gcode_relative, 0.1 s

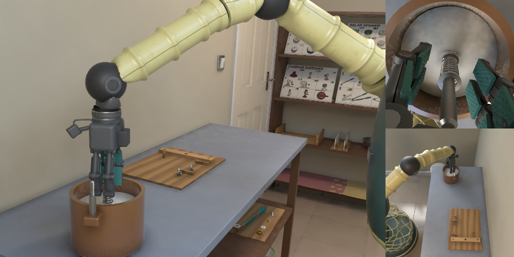R 770 281 146, 0 0 -100, 25 -97 0, 56. Base. Camera 338 980 484, 31 -92 -24, -94 -33 4

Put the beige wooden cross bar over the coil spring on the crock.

G91 G1 X0.2 Y-0.1 Z4.7
